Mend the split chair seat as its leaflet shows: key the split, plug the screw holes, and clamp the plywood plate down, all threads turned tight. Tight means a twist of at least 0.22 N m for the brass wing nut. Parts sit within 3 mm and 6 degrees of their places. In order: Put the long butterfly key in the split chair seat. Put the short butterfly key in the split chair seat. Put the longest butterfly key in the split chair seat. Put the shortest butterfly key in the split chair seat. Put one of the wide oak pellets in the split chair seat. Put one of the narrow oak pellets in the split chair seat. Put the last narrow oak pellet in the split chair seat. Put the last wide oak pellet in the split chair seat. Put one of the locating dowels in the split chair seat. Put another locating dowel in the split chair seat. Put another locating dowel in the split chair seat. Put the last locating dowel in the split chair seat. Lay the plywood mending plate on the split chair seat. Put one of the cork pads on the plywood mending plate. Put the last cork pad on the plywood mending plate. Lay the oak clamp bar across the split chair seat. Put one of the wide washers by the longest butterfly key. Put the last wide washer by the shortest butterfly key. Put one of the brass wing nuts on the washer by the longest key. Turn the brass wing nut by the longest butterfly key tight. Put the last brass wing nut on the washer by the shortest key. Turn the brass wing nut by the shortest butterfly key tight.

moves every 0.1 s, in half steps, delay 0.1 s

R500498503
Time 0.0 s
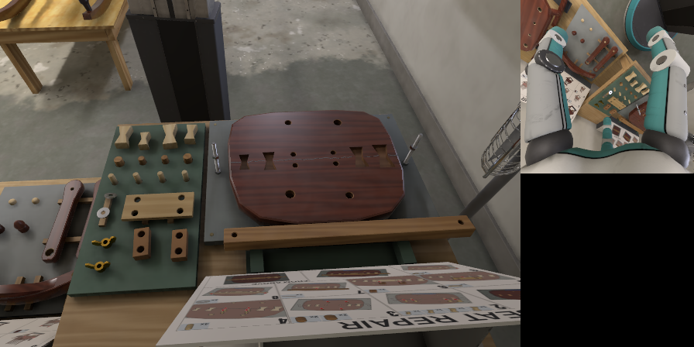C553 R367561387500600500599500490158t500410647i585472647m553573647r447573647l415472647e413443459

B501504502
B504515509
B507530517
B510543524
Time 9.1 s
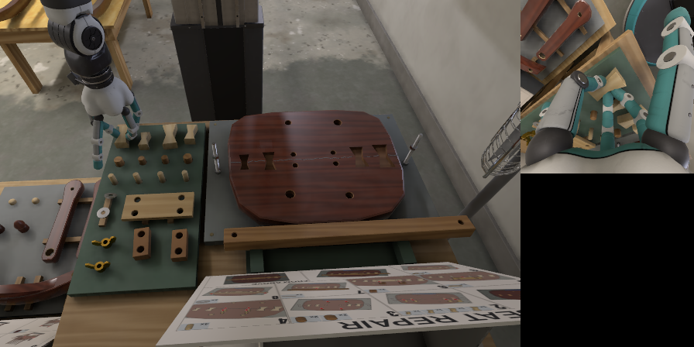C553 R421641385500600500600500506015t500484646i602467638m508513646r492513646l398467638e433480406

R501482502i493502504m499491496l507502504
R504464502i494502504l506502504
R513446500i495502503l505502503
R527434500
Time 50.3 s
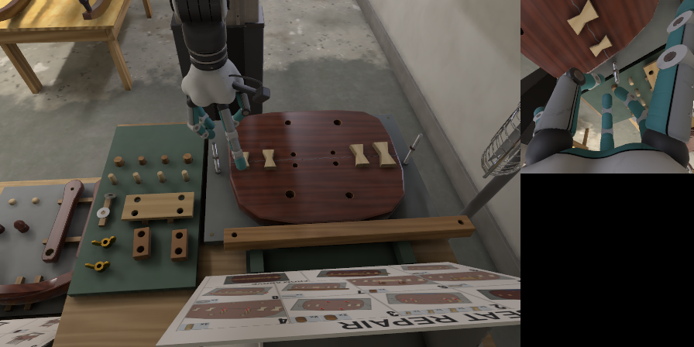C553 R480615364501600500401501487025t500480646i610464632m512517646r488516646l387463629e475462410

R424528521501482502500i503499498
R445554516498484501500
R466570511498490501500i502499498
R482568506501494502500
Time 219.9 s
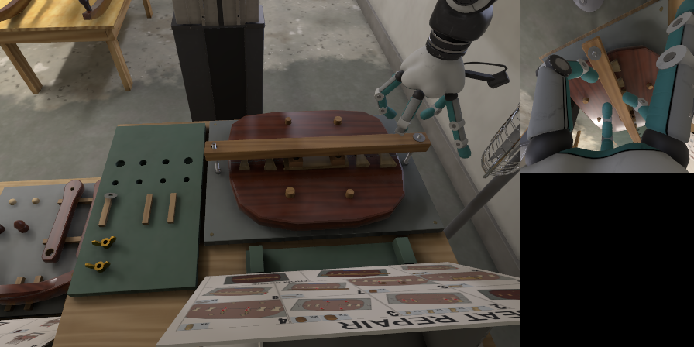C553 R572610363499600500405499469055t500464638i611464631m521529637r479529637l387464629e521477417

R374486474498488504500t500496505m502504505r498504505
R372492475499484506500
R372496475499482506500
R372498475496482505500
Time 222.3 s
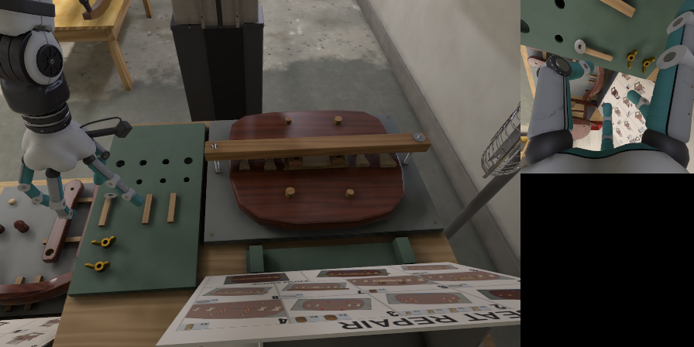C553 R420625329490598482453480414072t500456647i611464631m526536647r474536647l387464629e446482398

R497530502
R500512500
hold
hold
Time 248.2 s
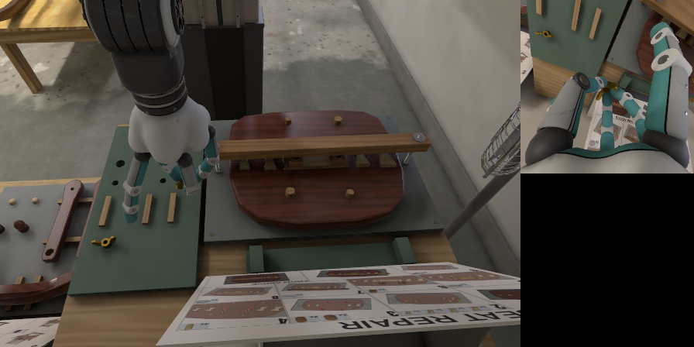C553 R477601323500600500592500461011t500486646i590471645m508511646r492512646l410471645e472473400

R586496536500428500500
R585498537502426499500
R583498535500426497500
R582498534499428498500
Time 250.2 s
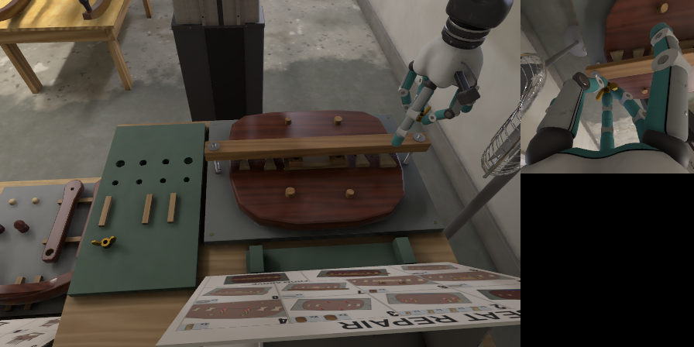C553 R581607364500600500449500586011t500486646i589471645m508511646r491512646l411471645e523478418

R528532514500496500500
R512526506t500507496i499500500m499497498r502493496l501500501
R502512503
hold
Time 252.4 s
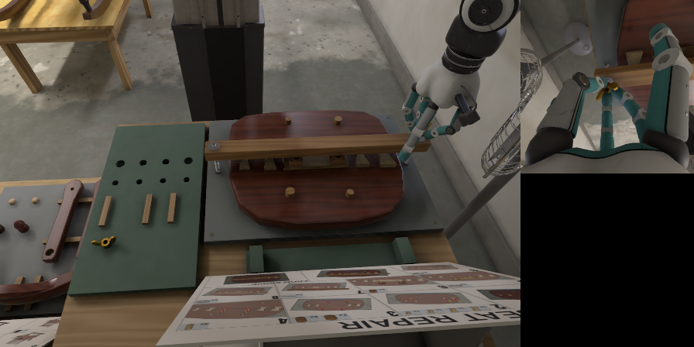C553 R586619366500600500447501585012t500486646i588471645m508511646r491512646l411471645e529487417

R497504502
R498506501
R498504501
R497502502
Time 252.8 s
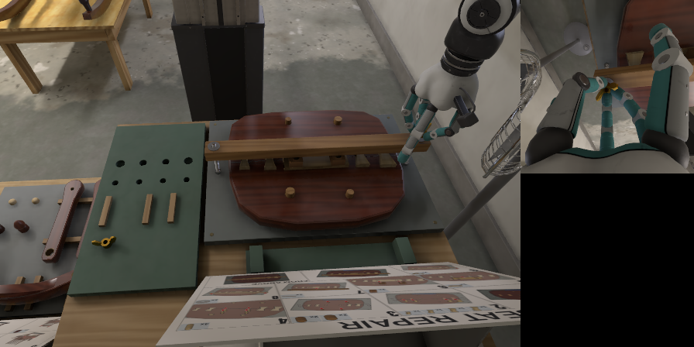C553 R586620366500600500447500585012t500486646i588471645m508511646r491512646l411471645e530488417

Rt499507496m498496497r504492496
hold
hold
R498498501498526501500t499507497m499497499r504493496
R498498501500554500500
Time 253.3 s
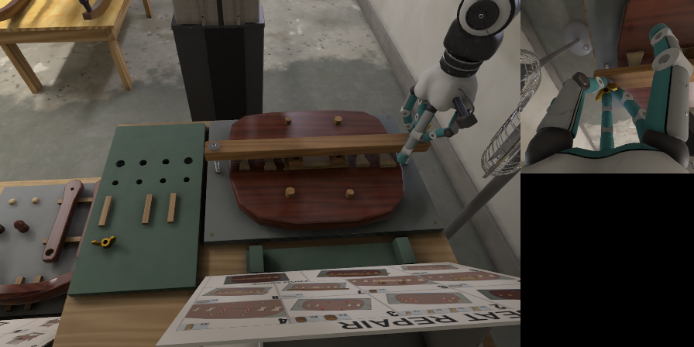C553 R586620366500600500449501586012t500487646i588471645m508511646r490512646l411471645e530488417

R498498504500578500500
R497498502500594500500t499508495m496496497r504490495
R497498502500602500500t499510494m494496496r504489494
R497498502500606500500t499509495
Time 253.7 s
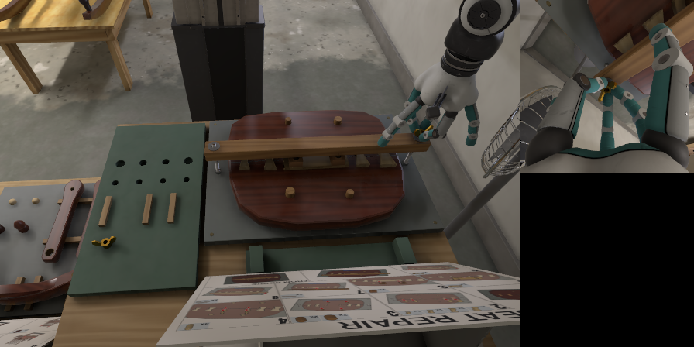C553 R586620366500600500508500600012t500487646i588471645m509510646r492513646l411471645e530488417

R497498502500608500500t499509495m495496497
R498498504500606500500t499509495
R498498504500606500500
R497498502500604500500
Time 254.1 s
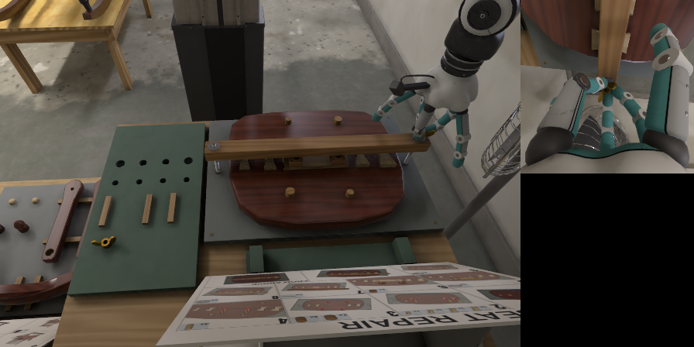C553 R586620367500600500577500564011t500487646i588471645m508510646r492513646l411471645e530488417

R498498501500584500500
R497498502500544500500
R497498502
Rt499509495m494497497r505488493
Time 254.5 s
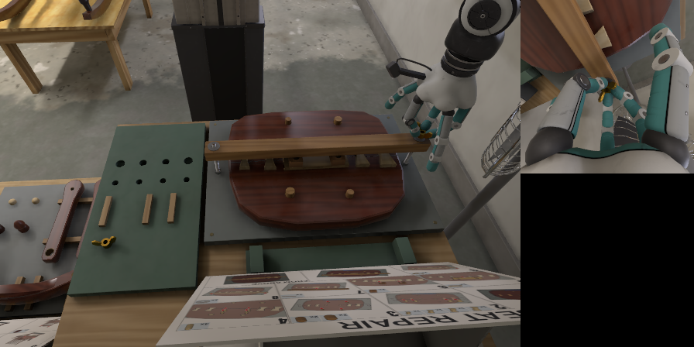C553 R586620367500600500598500521012t500487646i588471645m509511646r492513646l411471645e530488417

hold
Rt500505497m497498498r503493496
Rt500501500m500499500r500499500
Rt500499500m501500500r499500500
Rr499500500
Rt500499499m500501499r499500499
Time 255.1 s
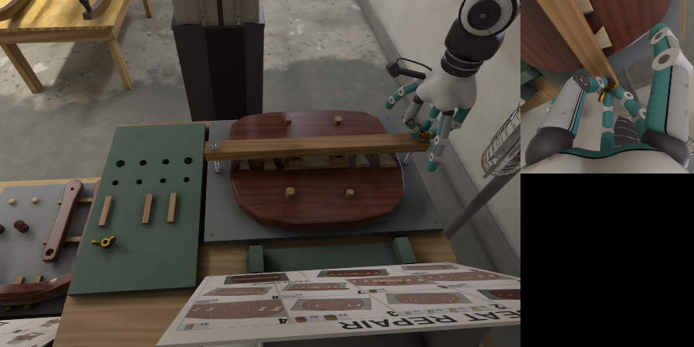C553 R586620367500600500598500521014t500486646i588471645m509511646r491515647l411471645e530488417

Rt500499500m501501500r499500500
Rt500496500m503504500r497503500
R498496501t500491501i511496494m505507501r494507500l488496494
Rt500488501i513496493m506509501r493509500l484495491
Ri516495490r495505500l487496492
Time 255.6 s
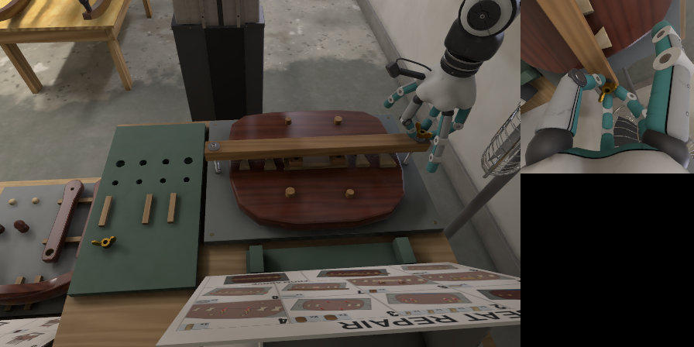C553 R586620367499600500598500521027t500479646i594469642m513517646r487519646l404469642e530488417

Ri514496490l492498494
Rt500498500i510497492m501502500l493498494
Ri507498494l493498494
Rl494498494
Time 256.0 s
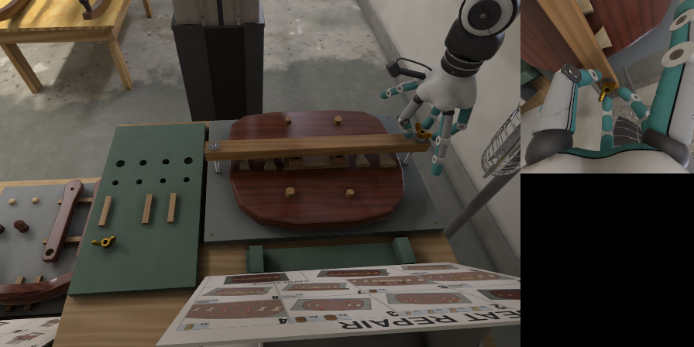C553 R586620367500600500598500521039t500472647i610464632m516522647r483522646l393465634e530488417

R500494507
R506490515
R513488525499500498500l498499499
R518490534
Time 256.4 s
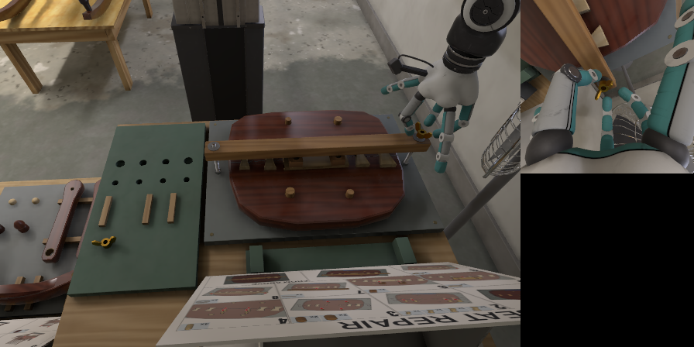C553 R588619369500600500598500521039t500472647i612464629m516522647r483522646l388464629e530488418

R530492530
R552496514
R557498486500498500500
R533498453t500504499
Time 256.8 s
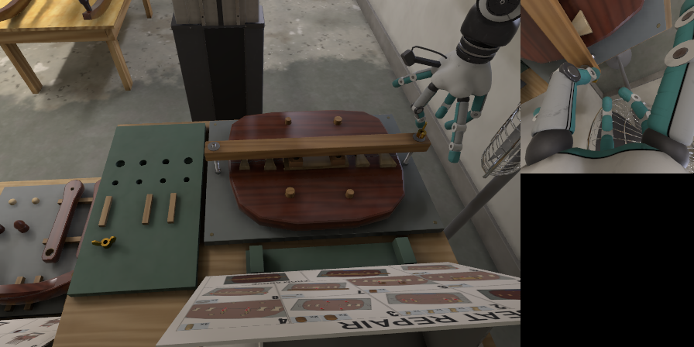C553 R596619373500600500598500521042t500469648i612464629m516522647r483522646l387463629e533489421

R493498440
R452498456499498498500t500503499
R434498492500496500500
R443498537500496500500t500497501
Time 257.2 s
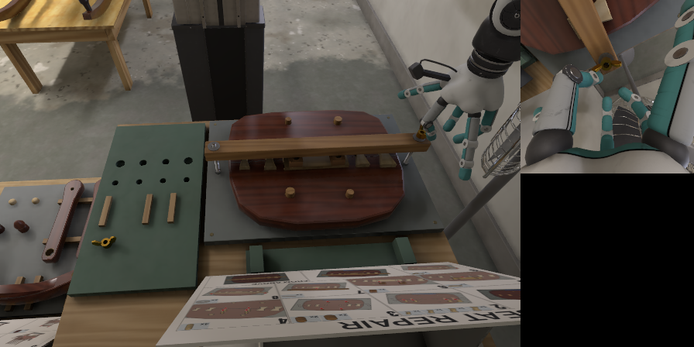C553 R593619363500600500597500523037t500476645i612464629m516522647r483522646l387463629e533494416

R476500562t500496501
R522500563500496500500t500496501
R551500535500496500500t500498500
R558498492500496500500
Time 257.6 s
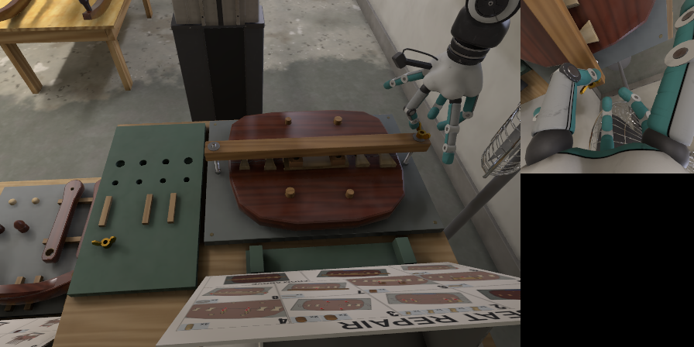C553 R592619374500600500597500526041t500470647i612464629m516522647r483522646l387463629e532487420

R538498457
R499498438500496500500t500504499
R462496451
R433498487499496498500t500500501
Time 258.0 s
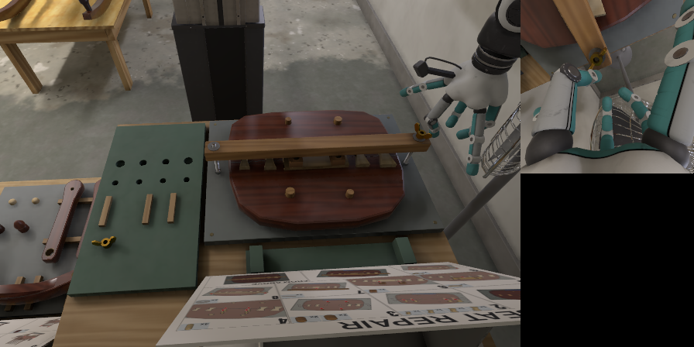C553 R597619365499600500596501528038t500474646i612464629m516522647r483522646l387463629e535495418

R439498528499494498500
R471498561t500497502
R513498565500496500500t500497501
R550500540500496500500
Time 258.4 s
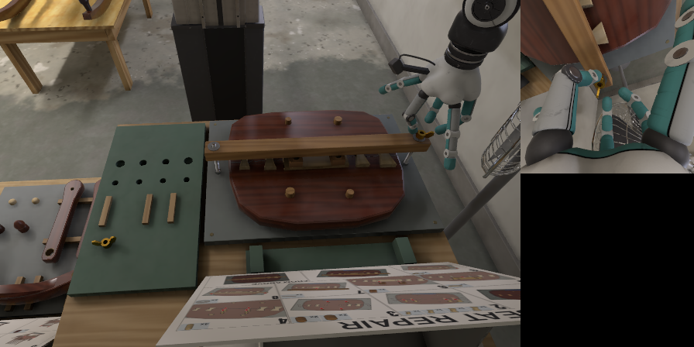C553 R589619371500600499595500531040t500472647i612464629m516522647r483522646l387463629e531487419

R560500500500496500500
R544500458500496500500
R508498440502496499500t500503499
R464496447502496499500t500503499
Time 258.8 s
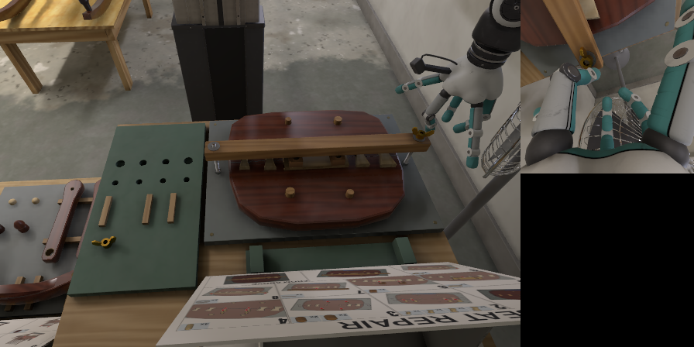C553 R599619369500600500594501534040t500471647i612464629m516522647r483522646l387463629e535493420

R437496479499496498500
R436498525499496498500
R463498557500496500500t500497501
R507498567
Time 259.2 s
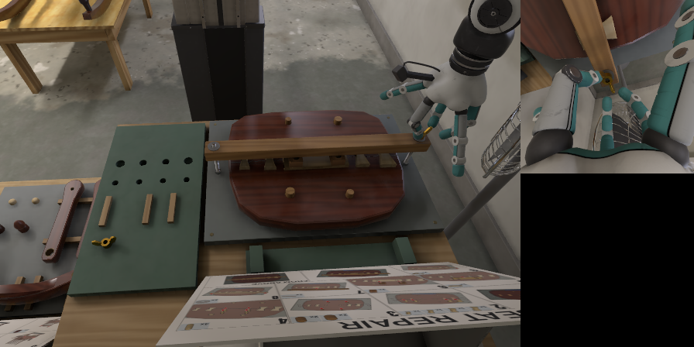C553 R588619367500600500593500537038t500474646i612464629m516522647r483522646l387463629e531489417

R543500545500498500500t500498500
R561500505500498500500
R548498464500498500500t500502499
R512498439500498500500t500504499
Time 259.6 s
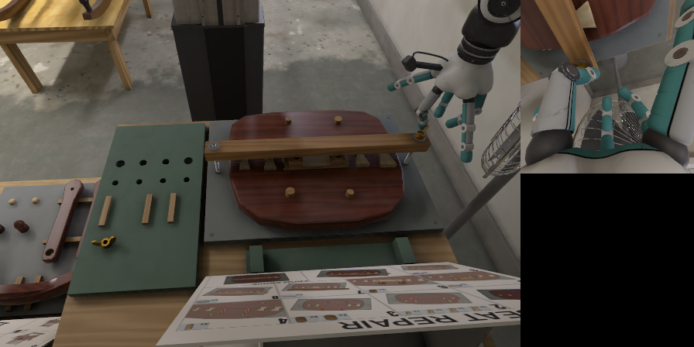C553 R597620373500600500592500538042t500468647i612464629m516522647r483522646l387463629e534490421

R473496443t500504499
R441498477
R438498511499498498500
R459498533t500497502
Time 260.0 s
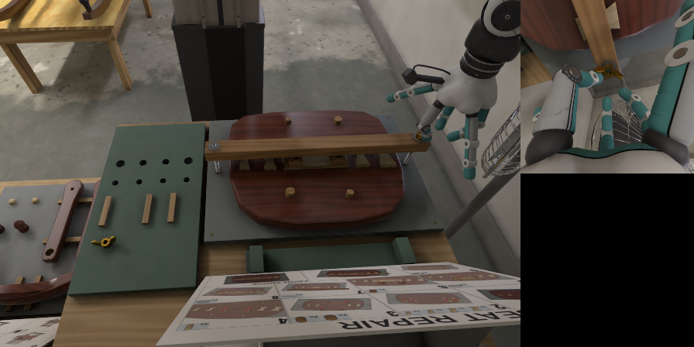C553 R591620365500600500592500539037t500476645i612464629m516522647r483522646l387463629e532492417

R485498536t500497502
R497498530t500497501
R495500514t500498500
R488500494
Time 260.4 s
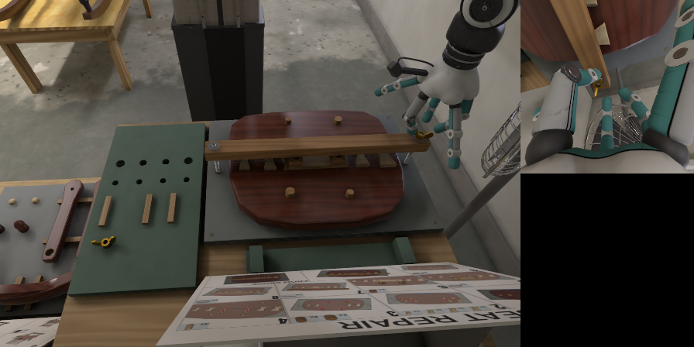C553 R588620370500600499592500540041t500470647i612464629m516522647r483522646l387463629e531487419

R484500485
Rt500501500
hold
hold
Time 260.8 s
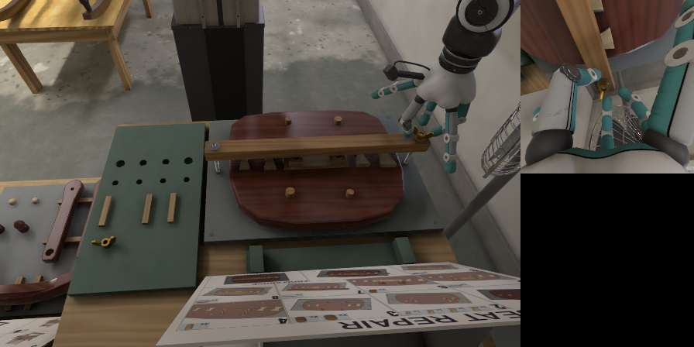C553 R586620368500600500592500540040t500471647i612464629m516522647r483522646l387463629e530487418

R498498501
Rt500502500m498498500r501499500
R498498501t500506500m496495500r503496500
R500496500502502499500
Rt500506500m497496500r503496500
